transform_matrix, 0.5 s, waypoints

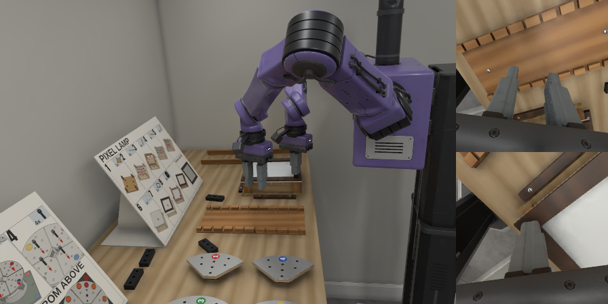R 302 21 89, 1 0 -100, 94 -34 1, 0. L 380 220 128, 0 0 -100, 94 -34 0, 34. Base. Camera 123 1061 531, 35 -88 -33, -94 -34 -8
right matrix: 0.342 0.940 0.010 0.302 0.940 -0.342 -0.001 0.021 0.003 0.010 -1.000 0.089; gripper: 0.000
left matrix: 0.343 0.940 0.003 0.380 0.940 -0.343 0.000 0.220 0.001 0.003 -1.000 0.128; gripper: 0.034
base: 0.000 0.000 0.000

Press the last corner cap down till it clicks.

right matrix: 0.342 0.940 0.007 0.300 0.940 -0.342 -0.001 0.019 0.002 0.007 -1.000 0.106
left matrix: 0.342 0.940 0.002 0.381 0.940 -0.342 0.000 0.220 0.001 0.002 -1.000 0.129
